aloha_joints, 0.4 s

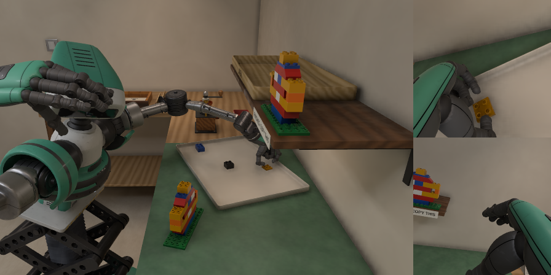R joints 14 92 73 91 105 -82 23, 404 -440 464, 58 42 -70, 80 -12 59, 96, tips 15 -12 123, 21 106 124, 4 106 125, -13 107 122, -28 104 102. L joints 119 47 -105 78 67 -67 79, 717 304 23, 10 -13 -99, -79 -62 0, 22, tips 16 -20 107, 17 -70 107, 6 -44 73, -10 -40 65, -22 -39 59. Torso joints 132. Base. Camera 683 -865 621, -17 91 -39, 98 19 1
[2.082, 0.812, -1.836, 1.354, 1.163, -1.161, 1.376, 0.23, 0.016, -0.020, 0.107, 0.017, -0.070, 0.107, 0.006, -0.044, 0.073, -0.010, -0.040, 0.065, -0.022, -0.039, 0.059, 0.239, 1.608, 1.272, 1.594, 1.838, -1.435, 0.394, 1.00, 0.015, -0.012, 0.123, 0.021, 0.106, 0.124, 0.004, 0.106, 0.125, -0.013, 0.107, 0.122, -0.028, 0.104, 0.102, 0.132, 0.000, 0.000, 0.000]

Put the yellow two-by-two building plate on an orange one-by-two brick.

[2.050, 0.813, -1.856, 1.367, 1.130, -1.128, 1.423, 0.26, 0.016, -0.019, 0.107, 0.017, -0.075, 0.107, 0.006, -0.043, 0.074, -0.010, -0.040, 0.066, -0.021, -0.039, 0.059, 0.239, 1.608, 1.272, 1.593, 1.838, -1.434, 0.393, 1.00, 0.015, -0.012, 0.123, 0.021, 0.106, 0.124, 0.004, 0.106, 0.125, -0.013, 0.107, 0.122, -0.028, 0.104, 0.102, 0.132, 0.000, 0.000, 0.000]
